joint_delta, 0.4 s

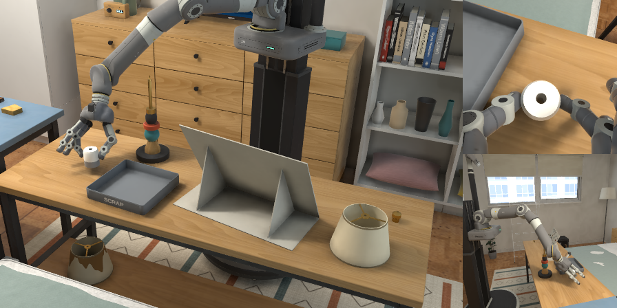R joints 10 79 -29 67 80 57 -42, 784 -214 71, 55 28 -79, 49 -87 3, 45, tips 0 -35 175, 30 99 174, 0 33 178, -30 101 174. Torso joints 831. Base. Camera 1821 1106 940, -72 -51 -47, -59 81 3

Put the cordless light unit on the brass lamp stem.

R448367469649503495522486t500519495i500497501m500470490r500497501 B500500500
